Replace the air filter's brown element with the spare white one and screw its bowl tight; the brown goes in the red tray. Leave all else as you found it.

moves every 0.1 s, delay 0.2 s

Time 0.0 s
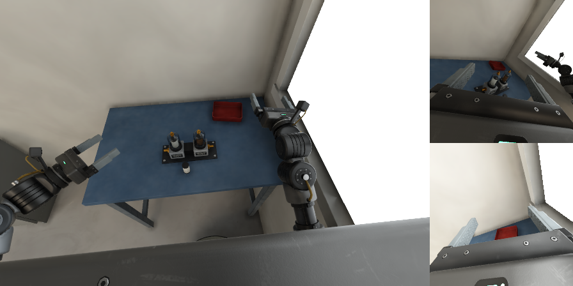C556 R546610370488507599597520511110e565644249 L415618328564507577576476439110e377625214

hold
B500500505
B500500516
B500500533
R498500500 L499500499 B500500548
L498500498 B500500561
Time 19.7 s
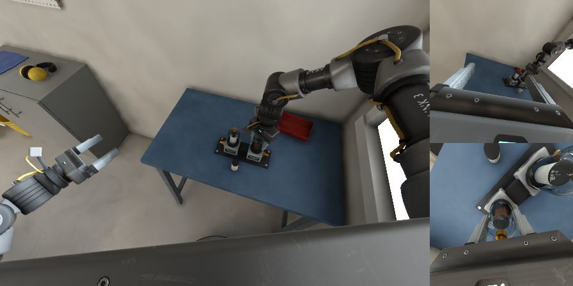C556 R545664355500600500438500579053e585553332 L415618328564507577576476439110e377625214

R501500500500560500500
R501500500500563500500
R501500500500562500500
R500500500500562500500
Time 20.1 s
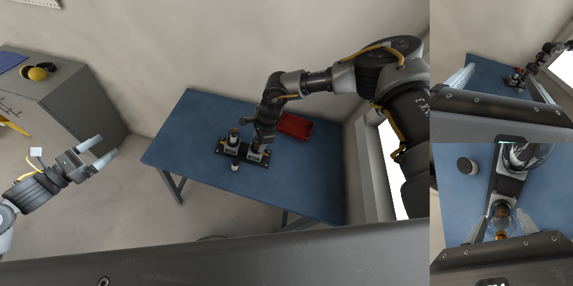C556 R545664355500600500504500600064e588558331 L415618328564507577576476439110e377625214

R499500500500562500500e505510497
R500500500500563500500
R500500500500562500500
R500500500500562500500
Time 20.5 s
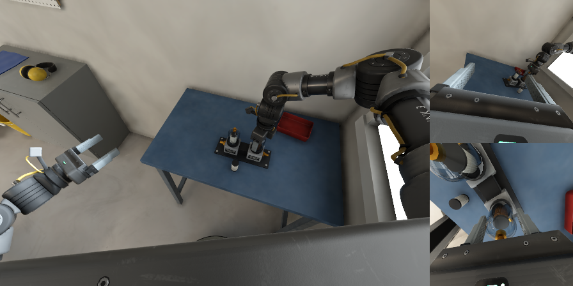C556 R545664355500600500569500573064e590562330 L415618328564507577576475439110e377625214

R500500500500562500500
R500500500500563500500
R500500500500563500500
R500500499500562500500
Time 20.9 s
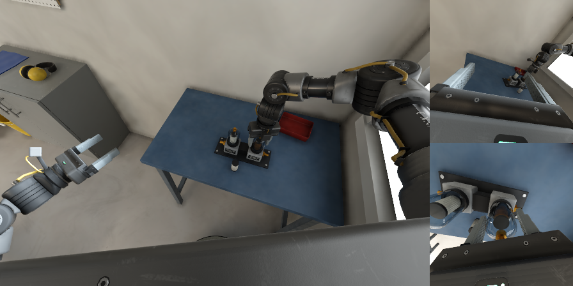C556 R545664356500600500600500500064e592567328 L415618328564507577576476439110e377625214

R500500500500562500500e501507498
R500500499500563500500e500499500
R500500500500563500500
R500500500500563500500e500499500
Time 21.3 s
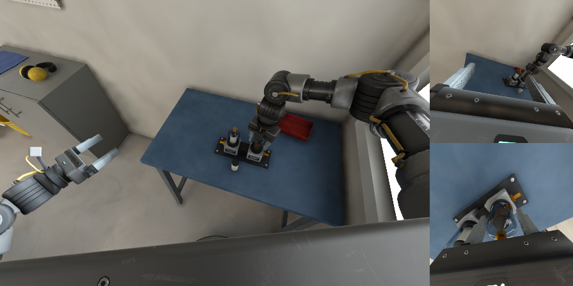C556 R545664356500600500561500421064e593571327 L415618328564507577576476439110e377625214

R500500500500563500500
R500500500500561500500e498496502
R500500499499562500500
R500500500499562500500e499497501
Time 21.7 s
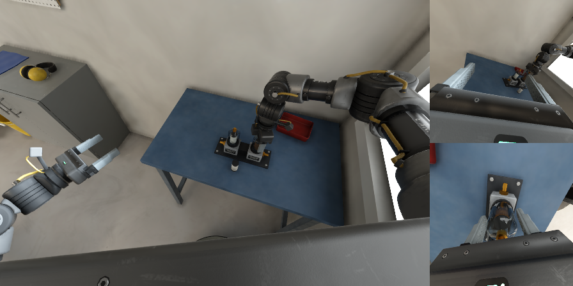C556 R545664355500600500484500401064e593572327 L415618328564507577576475439110e378625214

R500500500500562500500e499501500
R500500500500562500500e500499500
R500500500500563500500e500499500
R500500500500559500500
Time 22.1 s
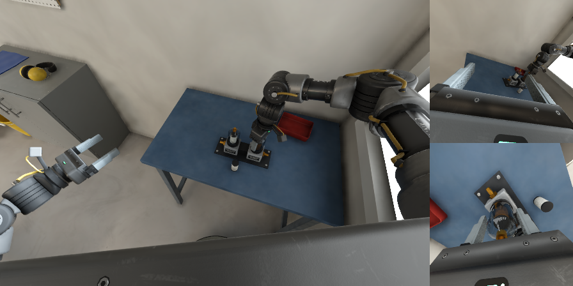C556 R545664356500600500424500435064e593571327 L415618328564507577576476439110e377625214

R500500500500540500500
R500500500500518500500
hold
hold
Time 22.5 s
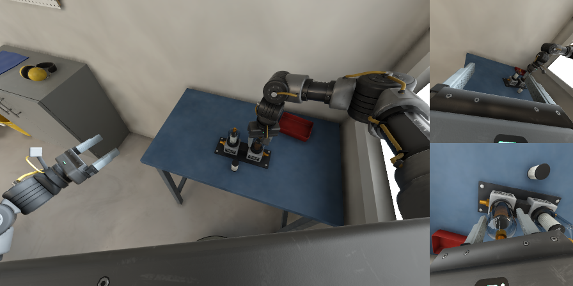C556 R545664355500600500400500495064e593572327 L415618328564507577576476439110e378625214

hold
R500500500500496500460
R500500500500489500460
R500499500500471500460
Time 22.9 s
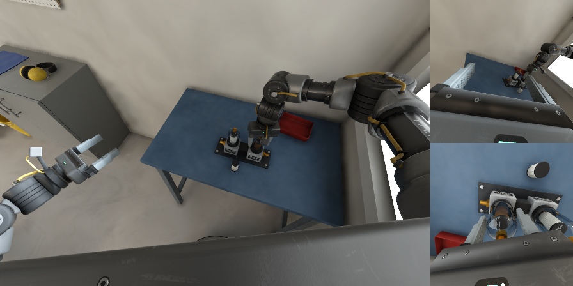C556 R545664356500600500400500495060e593572327 L415618328564507577576476439110e378625214

R501499499500453500490e500487503
R501499499500441500490
R501499500500437500490
R501499500500438500500
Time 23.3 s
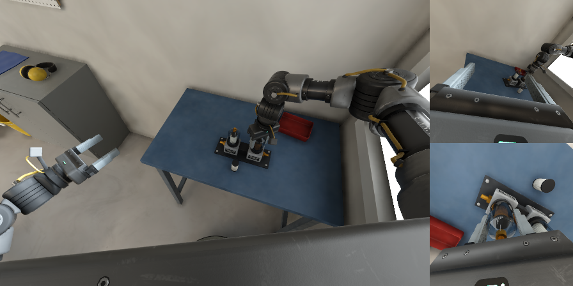C556 R545664355500600500416500446053e592569328 L415618328564507577576475439110e378625214

R501499500500438500500
R501499500500437500500e494485505
R501499500500438500500
R501499500500437500500
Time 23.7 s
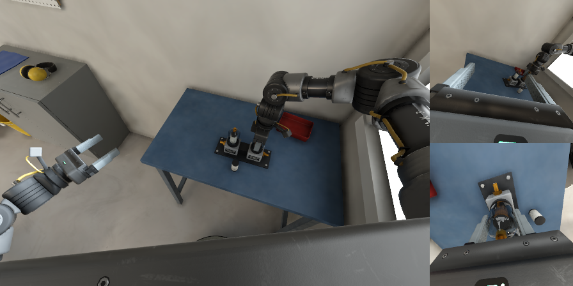C556 R545664356500600500471500404053e592566329 L415618328564507577576475439110e378625214

R501499500500437500500
R501499500500438500500e493485504
R501499500500438500500
R501499500500438500500
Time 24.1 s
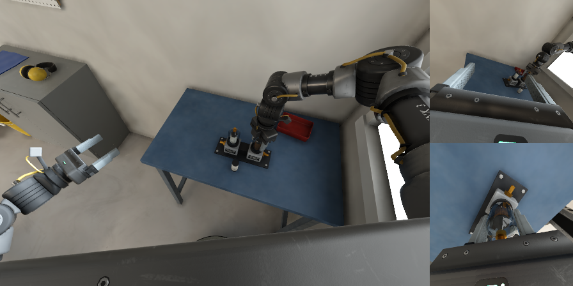C556 R545664355500600500550500414053e590561330 L415618328564507577576475439110e378625214

R501499501500437500500
R501499501500437500500e495492502
R501499501500437500500e498497501
R501499501500438500500e500499500
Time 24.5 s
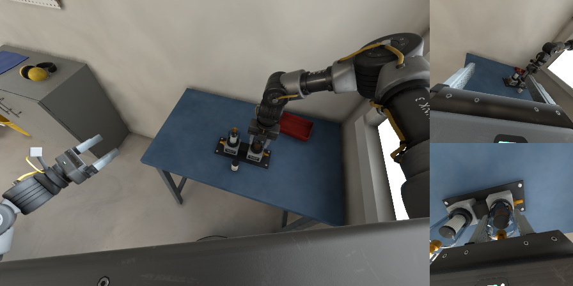C556 R545664355500600500597500477053e587556331 L415618328564507577576476439110e378625214

R501499501500438500500e500499500
R500499501500438500500e499497500
R500499501500438500500e500501500
R500499501500437500500
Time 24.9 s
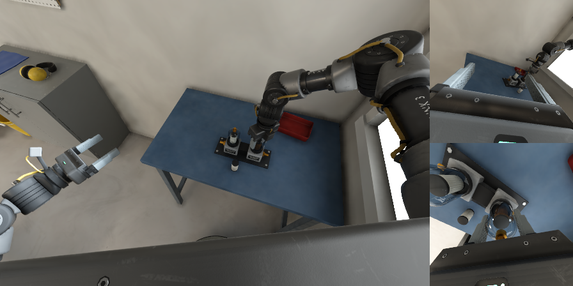C556 R545664355500600500583500555053e587555332 L415618328564507577576476439110e378625214

R500499501500437500500e500501500
R500499500500438500500
R500499500500437500500e501502500
R500500500500437500500
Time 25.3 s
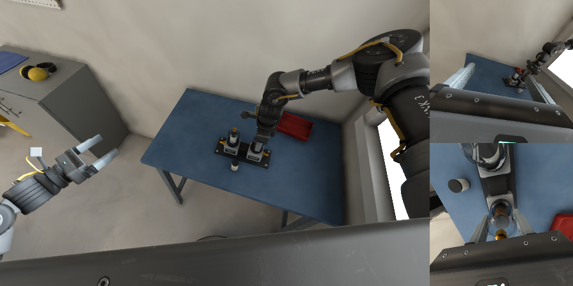C556 R545664355500600500517500599053e586555332 L415618328564507577576476439110e378625214

R500500500500441500500
R500500500500460500500
hold
hold
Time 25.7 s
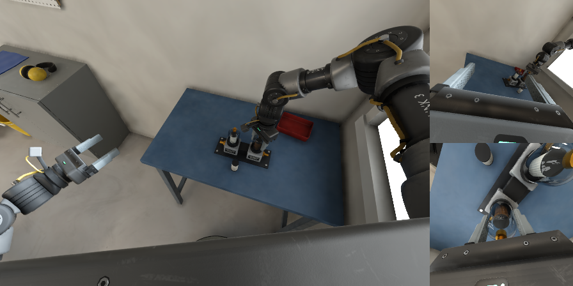C556 R545664356500600500439500579053e585553332 L415618328564507577576476439110e377625214

hold
hold
R500500500500504500511
R500500500500511500500
R500500500500529500500
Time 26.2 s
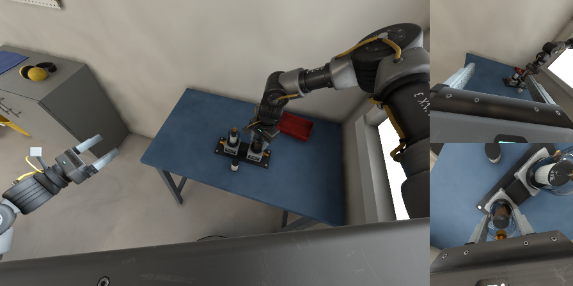C556 R545664356500600500436500577053e585553332 L415618328564507577576476439110e377625214

R500500500500547500500
R500500499500559500500
R500500500500562500500
R501500500500562500500
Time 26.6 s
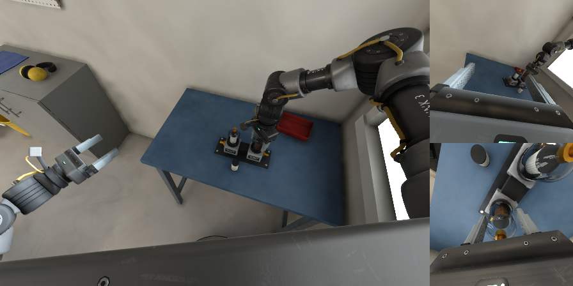C556 R545664355500600500474500597064e587556331 L415618328564507577576475439110e378625214

R501500500500562500500
R500500499500562500500e504511498
R500500500500563500500
R500500500500563500500
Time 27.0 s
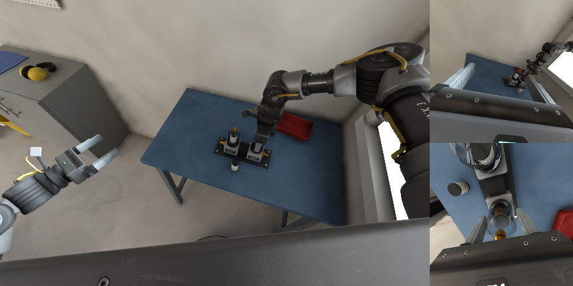C556 R545664355500600500552501585064e590561330 L415618328564507577576476439110e377625214

R500500500500562500500
R500500500500562500500
R500500500500562500500
R500500500500563499500
